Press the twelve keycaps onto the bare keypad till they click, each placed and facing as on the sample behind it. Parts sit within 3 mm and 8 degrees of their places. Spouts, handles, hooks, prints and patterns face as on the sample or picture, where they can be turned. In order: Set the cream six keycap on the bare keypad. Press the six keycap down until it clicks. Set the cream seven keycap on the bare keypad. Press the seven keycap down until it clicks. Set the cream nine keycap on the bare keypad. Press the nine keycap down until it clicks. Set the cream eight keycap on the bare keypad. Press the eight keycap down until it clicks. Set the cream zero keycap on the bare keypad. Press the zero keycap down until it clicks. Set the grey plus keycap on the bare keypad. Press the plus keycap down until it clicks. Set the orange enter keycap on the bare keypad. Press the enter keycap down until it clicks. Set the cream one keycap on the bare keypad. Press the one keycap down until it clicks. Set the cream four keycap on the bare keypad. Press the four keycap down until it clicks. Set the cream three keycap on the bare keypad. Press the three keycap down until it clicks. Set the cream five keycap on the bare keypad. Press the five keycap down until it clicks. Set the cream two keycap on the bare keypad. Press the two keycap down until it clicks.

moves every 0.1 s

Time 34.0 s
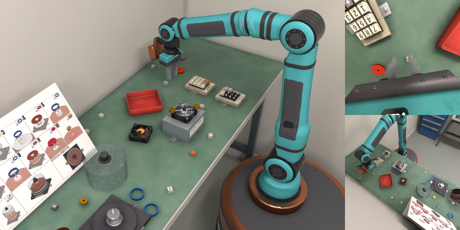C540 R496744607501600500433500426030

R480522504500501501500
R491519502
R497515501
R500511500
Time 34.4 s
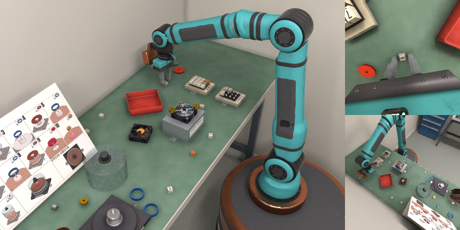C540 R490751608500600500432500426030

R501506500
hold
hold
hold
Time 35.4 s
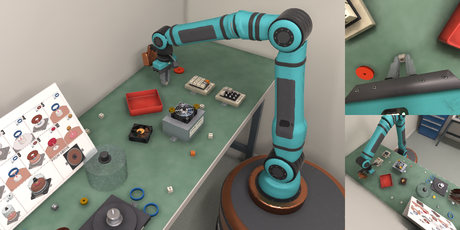C540 R490753608500600500432500426016

R502491500501499500500
R505482498501495500500
R515469494500484500500
R527462489500472500500
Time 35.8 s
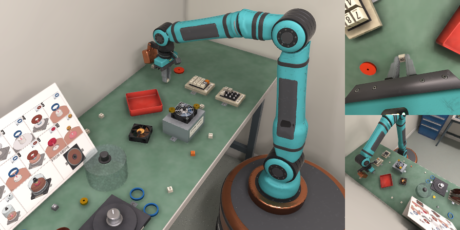C540 R493747607500600500441500420016

R540462485500462500500
R550468481500457500500
R557477478500455500500
R560484477499454500500
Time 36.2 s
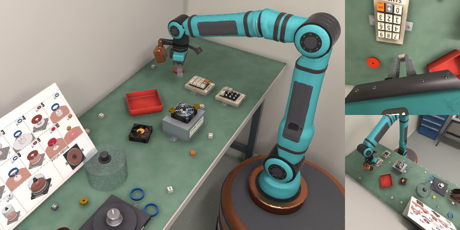C540 R510736601500600500488500401016

R562490476500454499500
R562494476500454499500
R562498475500454499500
R562501476500454499500
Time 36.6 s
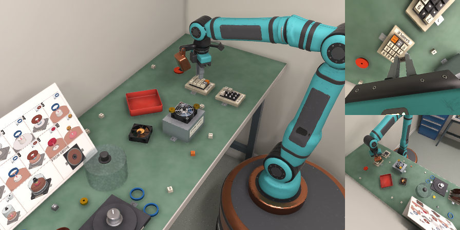C540 R531734593500600500542500409016

R561505476500455499500
R559509477500457499500
R551512480500465499500
R541515484500475499500
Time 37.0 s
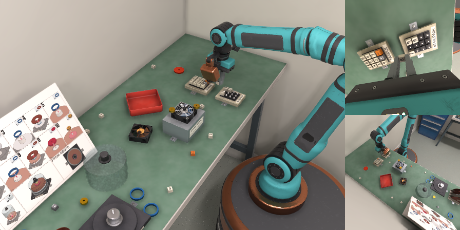C540 R551738586500600501580501440016

R527517490500487499500
R515518494
R506516497
R502513499
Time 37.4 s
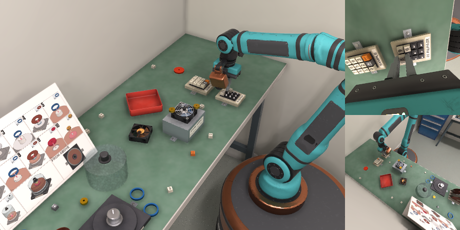C540 R556744584501600501584500446016

R501508500
R501506500
hold
R501504500500500500500
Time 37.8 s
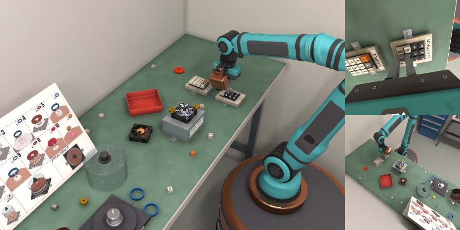C540 R556745584500600501584500446016

hold
hold
R501504499500500499514
hold
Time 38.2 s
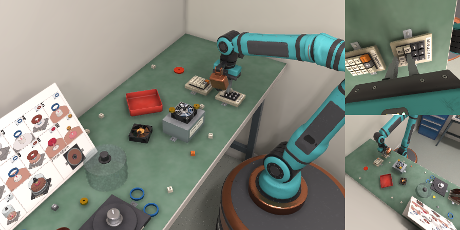C540 R556746584500600500584500446030

hold
hold
R500499500
hold
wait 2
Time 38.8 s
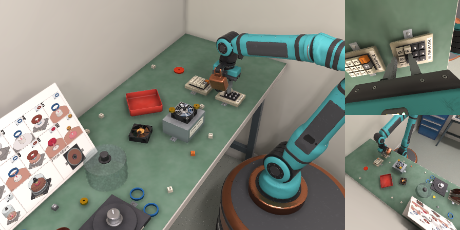C540 R556746584500600500584500446030

R501494500
R500490500
R493490505
R487495509
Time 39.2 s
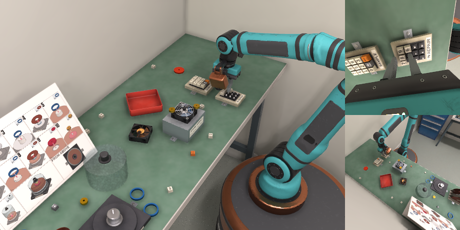C540 R556744584500600500584500446030

R488502509
R493508505
R499516501500500501500
R501522500
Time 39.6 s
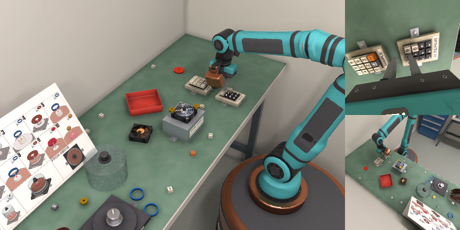C540 R552745587501600500584500446030

R501523500
hold
hold
hold
